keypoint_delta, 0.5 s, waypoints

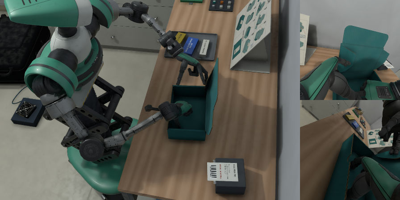R 6 1272 860, 17 98 -5, 37 -1 93, 72, tips 15 3 125, 24 91 125, 6 91 126, -10 40 67, -22 39 59. L 58 1132 952, -5 64 -77, -100 -1 5, 96, tips 15 12 123, 23 -103 125, 6 -107 125, -10 -40 66, -21 -39 60. Base. Camera 1290, -9 79 61, 99 11 0

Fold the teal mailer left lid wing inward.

R501509500499500501496502493t501505500i500499501m500497499r500500498l500500500 L493502561487500510485500494t500500500i501496498m500500501r500500501l500500500 B500500500
